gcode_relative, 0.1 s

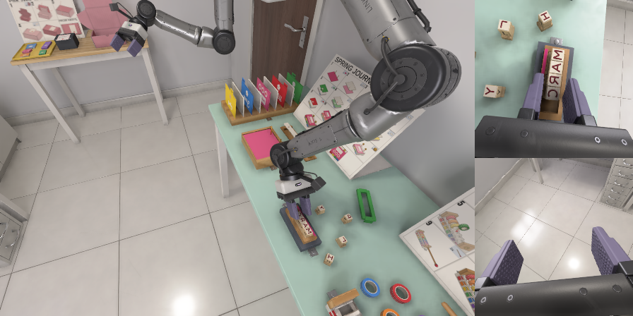R 446 -296 1081, 76 42 -50, 48 -88 -1, 94. L 175 521 847, 11 68 -72, 99 -16 0, 29. Base. Camera 487 732 1431, -32 -61 -73, -88 47 -1

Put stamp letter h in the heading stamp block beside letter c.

T2 G91 G1 X0.1 Y6.7 Z6.7 A-0.5 B-0.2 C2.5 S39.8
